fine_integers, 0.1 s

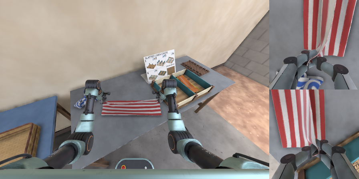R 580 -205 101, 19 6 -98, 98 0 19, 0, tips 0 -3 145, 12 4 148, -12 1 146. L 575 262 102, 19 0 -98, -98 0 -19, 0, tips 0 2 143, 12 -1 146, -12 -1 146. Base. Head 0 48. Camera 131 0 735, 67 0 -74, 0 -100 0
57979,-20503,10131,21450,21530,2656,0,0,-272,14470,1151,401,14799,-1152,54,14628,57472,26204,10169,-21209,21172,-1995,0,0,156,14304,1151,-72,14630,-1151,-87,14639,0,0,0,-8,8380

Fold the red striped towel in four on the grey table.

59370,-20531,8257,21480,21609,2227,0,0,2570,12483,1152,-2273,13199,-1151,-2174,13292,58924,26224,8371,-21333,21296,-1764,0,0,-2266,12657,1151,2119,13272,-1151,2101,13295,4,8,0,-7,8375
